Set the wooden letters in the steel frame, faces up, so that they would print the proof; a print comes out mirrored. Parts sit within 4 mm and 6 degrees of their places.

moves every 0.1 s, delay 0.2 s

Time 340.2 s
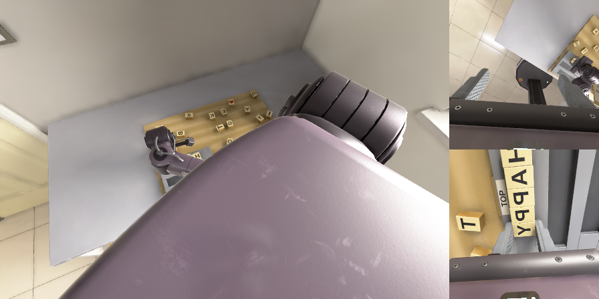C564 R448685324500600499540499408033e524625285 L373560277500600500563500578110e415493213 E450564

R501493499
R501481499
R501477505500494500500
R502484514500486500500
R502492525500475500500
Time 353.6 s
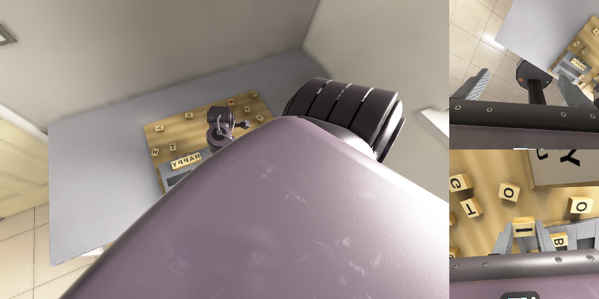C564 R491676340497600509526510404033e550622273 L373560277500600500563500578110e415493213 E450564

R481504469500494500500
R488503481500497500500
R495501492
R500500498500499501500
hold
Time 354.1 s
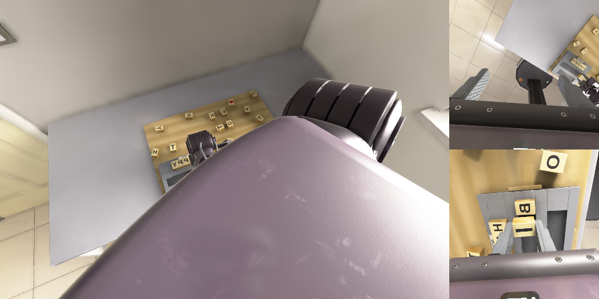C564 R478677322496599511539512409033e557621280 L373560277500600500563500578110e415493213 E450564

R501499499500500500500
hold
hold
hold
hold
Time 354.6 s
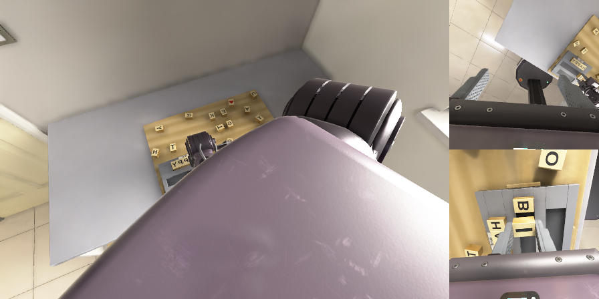C564 R478677321495599511540512409033e557621279 L373560277500600500563500578110e414493213 E450564

R501500500
hold
R501500500
hold
hold
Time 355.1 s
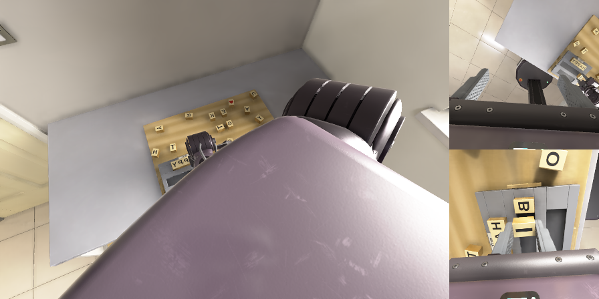C564 R478677322495599511540512409033e557621279 L373560277500600500563500578110e415493213 E450564

R500506499
R501511500
R501511500
R502509499
R502507499
R503505499
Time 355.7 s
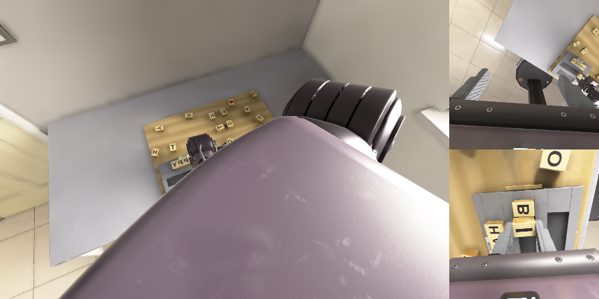C564 R478681322495599511540512409033e554621273 L373560277500600500563500578110e415493213 E450564

R502504499497499499500
R501504500494500497500
R501504501493500497500
R501504501493500497500
hold
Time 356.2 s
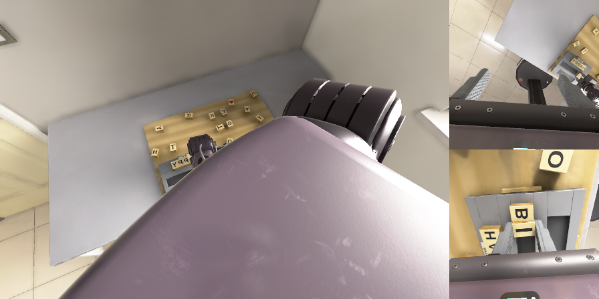C564 R479684322497600506540507409033e551622271 L373560277500600500563500578110e415493213 E450564

R501500500
hold
hold
R501500499500500500513
hold
hold
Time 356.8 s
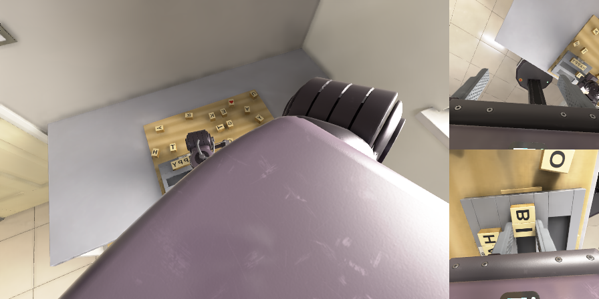C564 R479686322500600500540500408033e548623272 L373560277500600500563500578110e415493213 E450564

hold
hold
hold
R501493500
R501481500
R498478507500496500500
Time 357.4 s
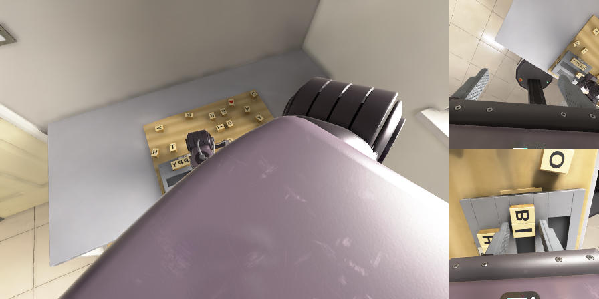C564 R479685322500600500540500408046e548623272 L373560277500600500563500578110e415493213 E450564

R494485519500490500500
R489492533500482500500
R484496546500474500500
R481499555500469500500
R481499559500467500500
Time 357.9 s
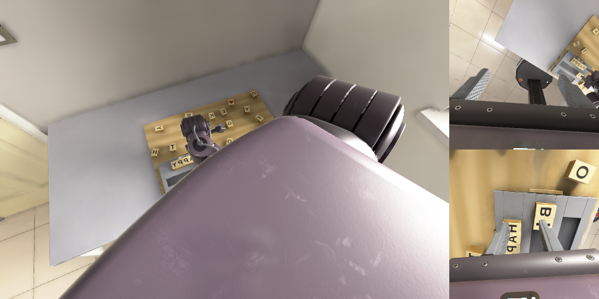C564 R475678333500600500558500419046e546624281 L373560277500600500563500578110e414493213 E450564

R481499560500466500500
R480499561500466501500
R480499560501467501500
R481498557501468500500
R485500549501473500500
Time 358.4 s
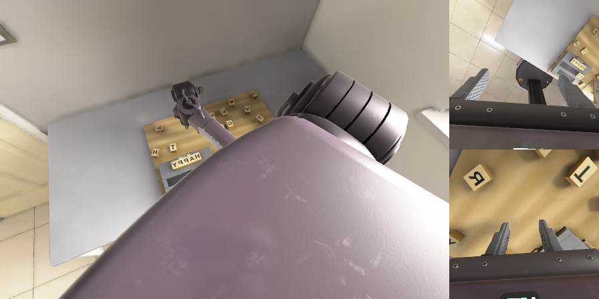C564 R464678366500600499595499469046e523624295 L373560277500600500563500578110e415493212 E450564

R489503537501480501500
R494503522501488501500
R498501508501495500500
R501499500501499500500
hold
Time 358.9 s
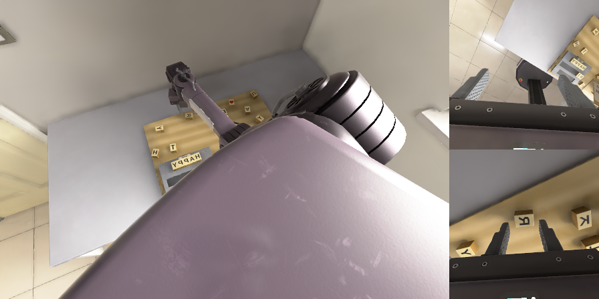C564 R457679386500600499600500508046e509616312 L374560277500600500563500578110e415493211 E450564

hold
hold
R500506499
R500512499500501500500
R501514499
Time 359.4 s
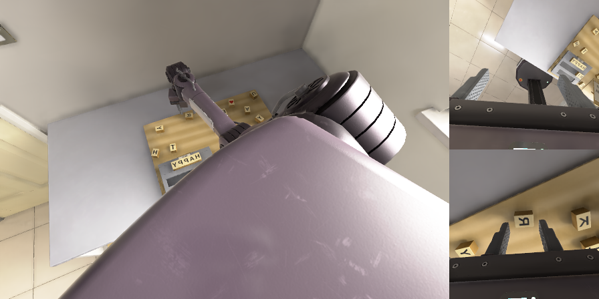C564 R457680386500600500600500508046e509616312 L373560277500600500563500578110e415493212 E450564

R501513499
R501509499
R501504499
R501501499
hold
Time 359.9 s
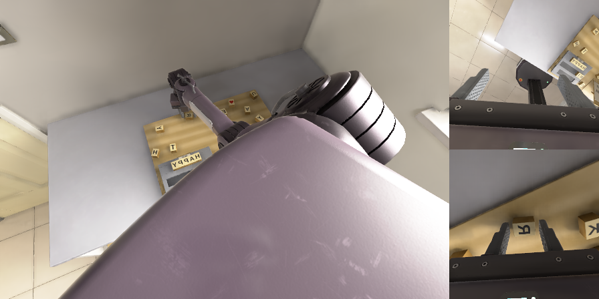C564 R457686386501600500600500507046e508615313 L374560277500600500563500578110e415493212 E450564

hold
hold
hold
R500498498
hold
hold
hold
R501499499500500500474
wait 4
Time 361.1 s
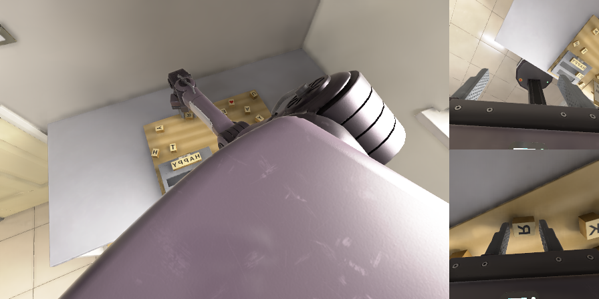C564 R457687386500600500600500507046e508615313 L374560277500600500563500578110e415493212 E450564

hold
hold
hold
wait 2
Re493497500
hold
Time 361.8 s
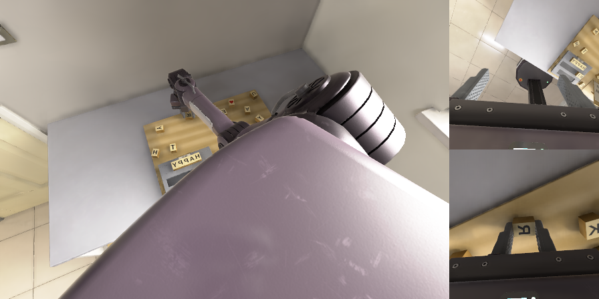C564 R457687386500600500600500507033e508615313 L374560277500600500563500578110e415493212 E450564

R500495498e492497500
R501482499e496498500
R501472497500497500500e502501500
R504476491500489499500e508504497
R505484484500480499500
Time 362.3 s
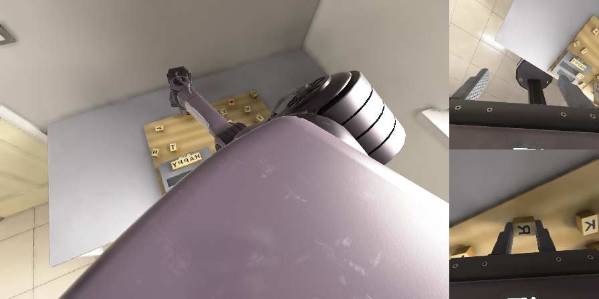C564 R457681386500600500600500508033e506615312 L374560277500600500563500578110e415493212 E450564

R506492476500470499500
R507497470501462499500
R509500466501459499500
R509500463501458498500
R509500461501458498500
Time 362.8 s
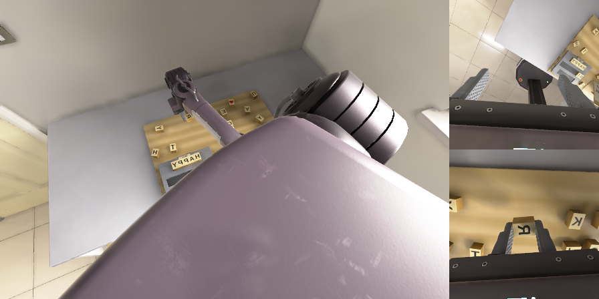C564 R460676374502600502582498557033e515620304 L374560277500600500563500578110e415493212 E450564

R510500458502458499500
R511499453502458499500
R512499449502459499500
R513500447502462500500
R513500445503467500500
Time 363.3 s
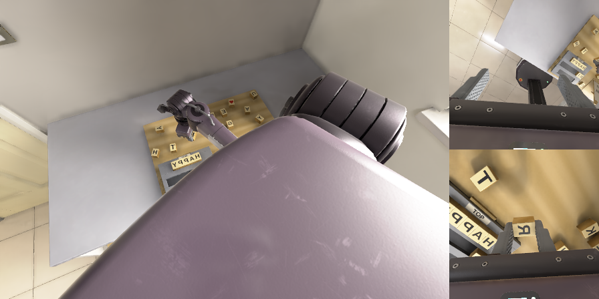C564 R465676351501600507514493599033e530625289 L373560277500600500563500578110e415493212 E450564

R512500446503474500500
R511501452502481501500
R508503464501488501500
R505504476500494500500
R503503488500498500500
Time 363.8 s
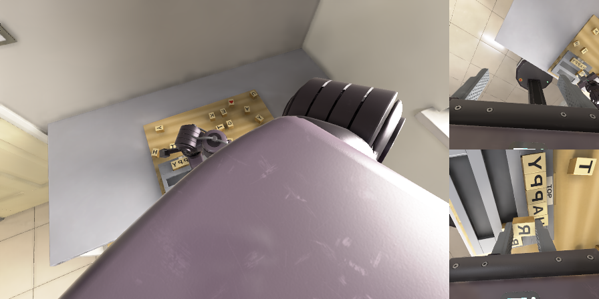C564 R471676323496599511463488592033e553622277 L373560277500600500563500578110e415493213 E450564

hold
hold
hold
hold
hold
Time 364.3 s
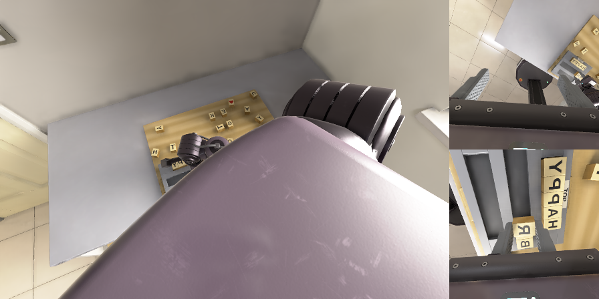C564 R472677319495599511460488591033e558620278 L373560277500600500563500578110e415493213 E450564

R501500500
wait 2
R501506500
R501511500
R502511499
R502509499
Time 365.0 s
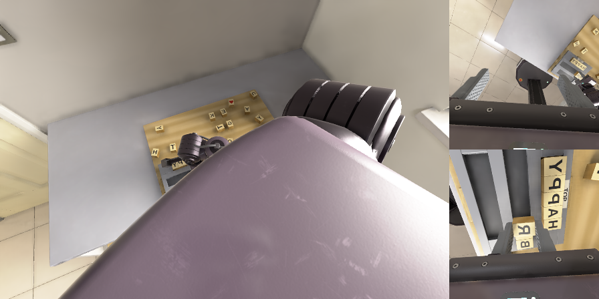C564 R472678319495599511460488591033e558620278 L373560277500600500563500578110e415493213 E450564

R503507499
R502505499
R501504500497500499500
R501504500494500497500
R501504500493500497500
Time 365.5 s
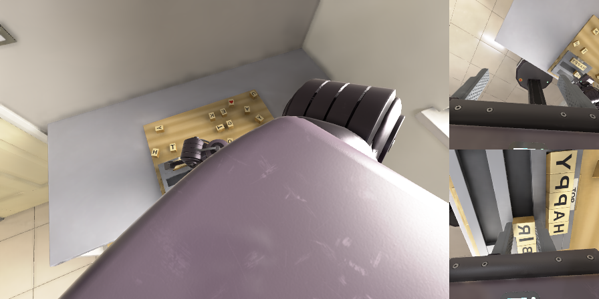C564 R473683319495599511460488591033e559620280 L373560277500600500563500578110e415493213 E450564

R501504500493500497500
R501502500496500498500
hold
hold
R501500500500500500511
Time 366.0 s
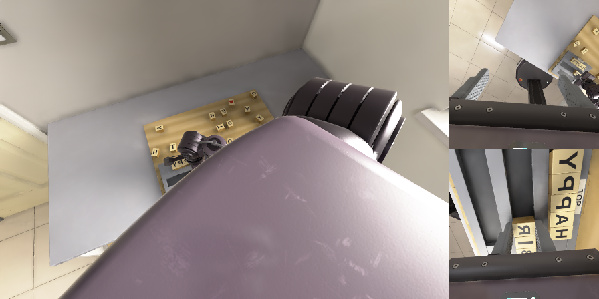C564 R473685320500600500460500592033e549622272 L373560277500600500563500578110e415493213 E450564

hold
hold
hold
hold
hold
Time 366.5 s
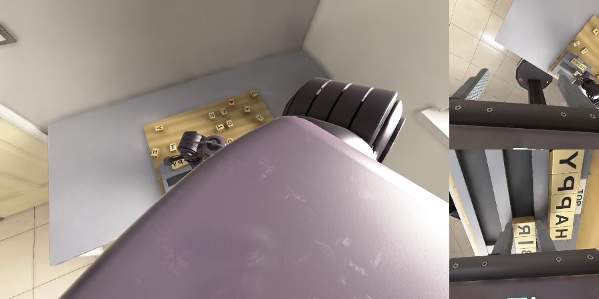C564 R473685320500600500460500592035e548622272 L373560277500600500563500578110e415493213 E450564

R500493499
R500482499
R503478504500495500500
R507484514500486500500
R511492526500476500500
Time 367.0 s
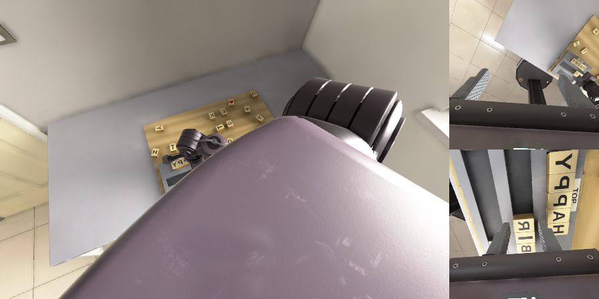C564 R473681320500600500459500591044e548622270 L373560277500600500563500578110e415493213 E450564

R515497537500467500500
R517499543500460500500
R519500546500457500500
R520500547500456500500
R520499547500456500500
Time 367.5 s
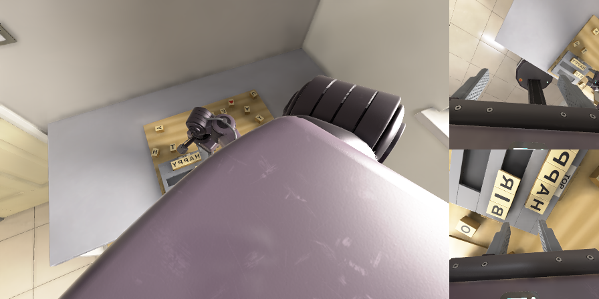C564 R480678338500600500416500554044e536624269 L373560277500600500563500578110e415493213 E450564

R519499545501457500500
R518499543501459500500
R516500538501464500500
R512503529500473500500
R508503517500483500500
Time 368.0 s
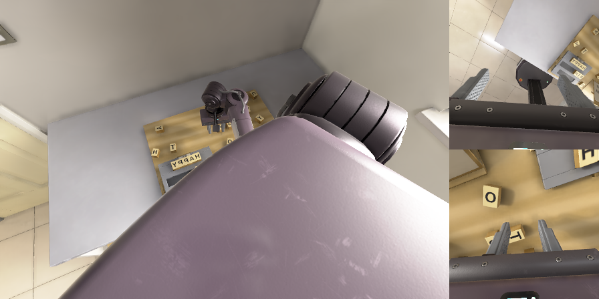C564 R490678363500600500403500476044e522625284 L373560277500600500563500578110e415493212 E450564

R504501506501493500500
R501499500
hold
hold
hold
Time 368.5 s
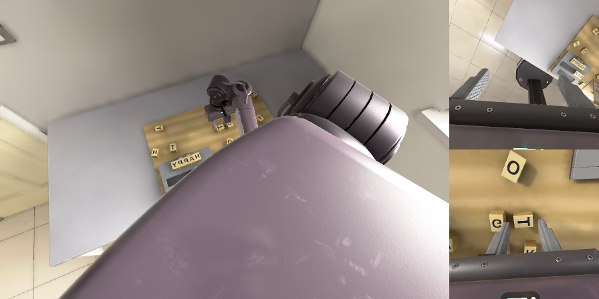C564 R493679370500600500410500456044e522624293 L373560277500600500563500578110e415493212 E450564

R501506499
R501512499
R501514499500501500500
R501513499
R501509499
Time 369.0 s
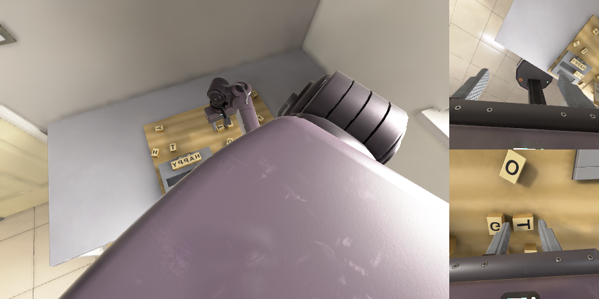C564 R493683370500600500410500456044e525624294 L373560277500600500563500578110e415493212 E450564

R500504499
R499501499
hold
hold
hold
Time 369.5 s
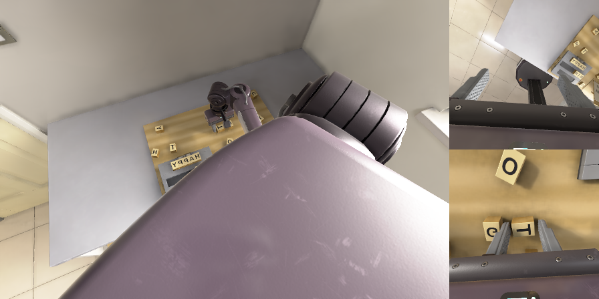C564 R492687370500600500410500457044e530624296 L373560277500600500563500578110e415493212 E450564

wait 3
R500498498
hold
R500499499
hold
R501499499500500500476
hold
R500499499
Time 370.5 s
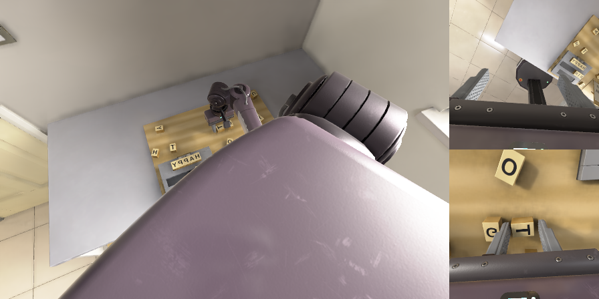C564 R492687370500600500410500457044e530624296 L373560277500600500563500578110e415493212 E450564

hold
hold
hold
R500496499
R500484499
R499473498500501500500
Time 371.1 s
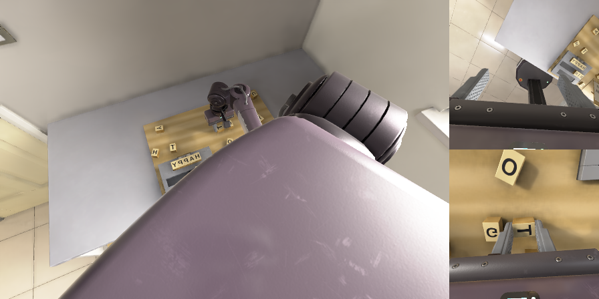C564 R492687370500600500410500457033e530624296 L373560277500600500563500578110e415493212 E450564

R496475490500508501500
R491482479500516501500
R485490466499527501500
R480497455499537502500
R476499450500542503500
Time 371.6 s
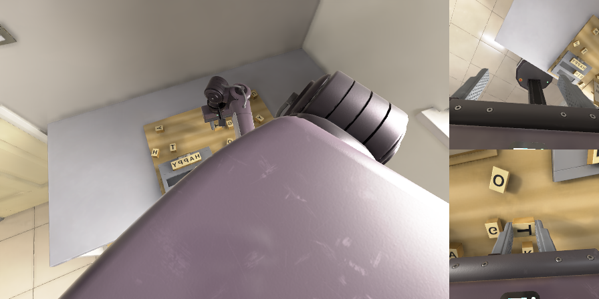C564 R490676364498600500403498474033e519624288 L373560277500600499563500578110e415493212 E450564

R475499449501544504500
R475500449501545504500
R476500450501544504500
R476500452502543503500
R478501455502540503500
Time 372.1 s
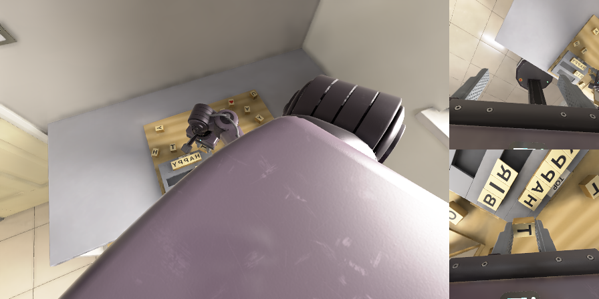C564 R476676337494600504415492552033e533624269 L373560277500600500563500578110e415493213 E450564

R484503463501532502500
R489505475501522501500
R494503488501512501500
R499501496
hold
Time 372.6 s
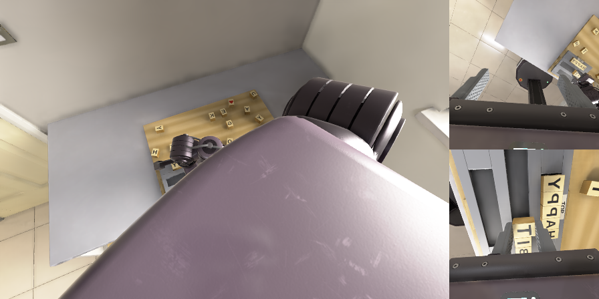C564 R467677317495599511459488590033e554622280 L373560277500600500563500578110e415493213 E450564

hold
hold
hold
R501500501
R501500502
hold
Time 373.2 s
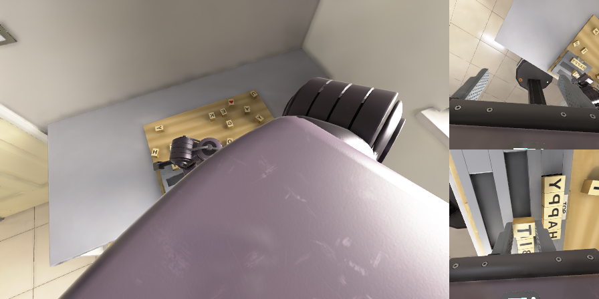C564 R467677316495599512460487591033e555622281 L373560277500600500563500578110e415493213 E450564

hold
hold
R501506499
R501512499
R502511500500500500500
